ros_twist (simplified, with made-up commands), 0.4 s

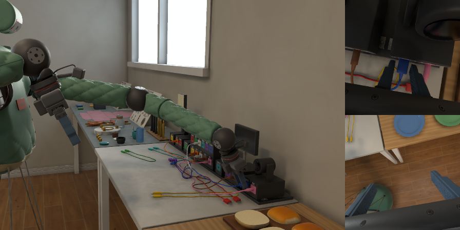R 394 -525 351, 41 8 -91, 20 -98 0, 110. L 1001 -165 55, 42 8 -90, 18 -98 0, 30. Base. Camera 498 -1392 549, 17 97 -17, 99 -17 2

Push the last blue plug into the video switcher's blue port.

right_twist: {linear: {x: 0.000, y: 0.000, z: 0.000}, angular: {x: 0.00, y: 0.00, z: 0.00}}
right_gripper: {position: 0.110}
left_twist: {linear: {x: -0.009, y: -0.002, z: 0.021}, angular: {x: 0.00, y: 0.00, z: 0.00}}
left_gripper: {position: 0.030}
cmd_vel: {linear: {x: 0.000, y: 0.000}, angular: {z: 0.000}}
